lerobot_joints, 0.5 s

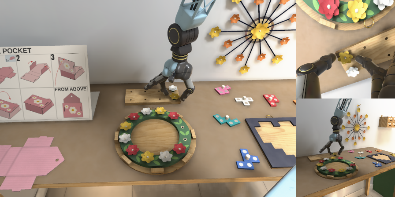R joints 10 44 5 113 -7 22 -30, 663 -53 46, 3 2 -100, 86 50 3, 53, tips 0 -39 176, 30 125 157, 0 37 178, -30 123 159. Torso joints 500. Camera 162 425 593, 64 -43 -64, -56 -83 -1
{"j1.pos": 9.6, "j2.pos": 44.1, "j3.pos": 5.1, "j4.pos": 112.9, "j5.pos": -6.8, "j6.pos": 21.8, "j7.pos": -29.8, "grip.pos": 35, "thumb_x.pos": 0.0, "thumb_y.pos": -39.4, "thumb_z.pos": 175.7, "index_x.pos": 30.3, "index_y.pos": 125.1, "index_z.pos": 156.6, "middle_x.pos": 0.0, "middle_y.pos": 37.2, "middle_z.pos": 178.5, "ring_x.pos": -30.3, "ring_y.pos": 122.9, "ring_z.pos": 158.7, "t1.pos": 500.0}

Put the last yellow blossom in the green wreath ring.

{"j1.pos": 9.6, "j2.pos": 44.3, "j3.pos": 5.0, "j4.pos": 112.9, "j5.pos": -6.8, "j6.pos": 21.4, "j7.pos": -29.8, "grip.pos": 28, "thumb_x.pos": 0.0, "thumb_y.pos": -34.4, "thumb_z.pos": 175.7, "index_x.pos": 30.3, "index_y.pos": 125.0, "index_z.pos": 156.7, "middle_x.pos": 0.0, "middle_y.pos": 31.2, "middle_z.pos": 177.5, "ring_x.pos": -30.3, "ring_y.pos": 125.0, "ring_z.pos": 157.2, "t1.pos": 500.0}
